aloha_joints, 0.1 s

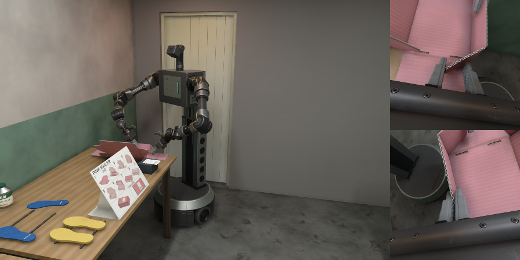R joints 66 16 -94 74 -64 13 19, 452 -44 52, -35 42 -84, 80 60 -3, 4. L joints 43 42 -101 115 2 -36 54, 397 84 35, 42 -59 -69, -81 -58 0, 32. Torso joints 744. Base. Camera 1607 1809 816, -66 -69 -28, -72 69 1
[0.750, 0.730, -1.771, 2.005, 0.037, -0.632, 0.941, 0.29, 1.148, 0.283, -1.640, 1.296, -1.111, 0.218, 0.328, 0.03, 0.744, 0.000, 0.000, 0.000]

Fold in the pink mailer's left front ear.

[0.731, 0.691, -1.761, 1.981, 0.085, -0.648, 0.929, 0.22, 1.128, 0.271, -1.631, 1.303, -1.090, 0.216, 0.343, 0.00, 0.743, 0.000, 0.000, 0.000]
